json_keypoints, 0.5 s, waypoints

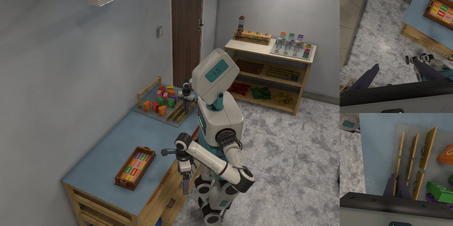R 121 -570 47, 0 0 -100, 76 -65 0, 14. L 330 400 375, 0 0 -100, 0 -100 0, 128. Base. Camera 498 1281 1481, -10 -79 -61, -99 15 -2
{"right": {"points": [121.1, -569.9, 166.7, 108.0, -559.0, 46.7, 133.5, -581.0, 46.6]}, "left": {"points": [330.0, 399.7, 495.1, 329.9, 325.6, 375.2, 329.9, 473.6, 375.0]}, "base": [0.0, 0.0, 0.000]}

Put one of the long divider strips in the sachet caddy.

{"right": {"points": [121.6, -569.2, 163.5, 110.5, -560.2, 43.5, 131.6, -578.2, 43.4]}, "left": {"points": [330.1, 399.8, 496.2, 330.1, 325.7, 376.3, 330.0, 473.7, 376.2]}}
